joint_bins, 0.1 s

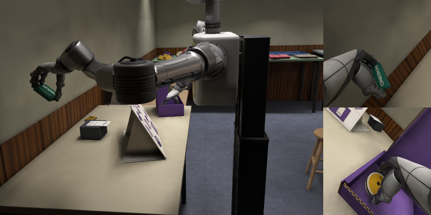R joints 22 107 -97 109 60 23 10, 303 -620 799, 0 0 -100, 90 44 0, 69, tips 11 6 134, 25 90 135, 6 93 135, -11 91 131. L joints 52 80 -50 126 41 -44 57, 663 258 1144, 39 -16 -91, -84 34 -42, 85, tips 10 0 134, 25 -101 136, 7 -102 135, -11 -102 131. Torso joints 747. Base. Camera 92 1309 1385, 13 -95 -28, -99 -13 -3

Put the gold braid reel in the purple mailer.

128 128 128 128 128 128 128 173 128 128 128 128 128 128 128 128 128 128 128 128 128 128 128 128 128 128 128 173 128 129 127 128 128 128 128 128 128 128 128 128 128 128 128 128
